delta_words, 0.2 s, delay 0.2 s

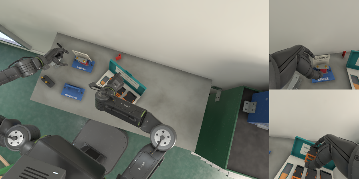R -88 909 197, -19 93 31, 73 -8 68, 37, tips 13 5 105, 13 72 105, 5 37 53, -8 36 47, -18 35 43. L -335 890 298, 59 81 -4, -7 0 -100, 34, tips 13 -7 104, 13 -71 105, 5 -36 62, -8 -33 56, -18 -32 51. Base. Camera 1911, 2 99 15, 100 -2 0

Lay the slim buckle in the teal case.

R left 64 down 88 away 16 tipnear 1 ccw 6 tipright 2 close 15t501516499i501484499m500500500r500500500l500500500 L right 0 close 1t500500500i500500500m500500499r500500500l500500500 B500500500
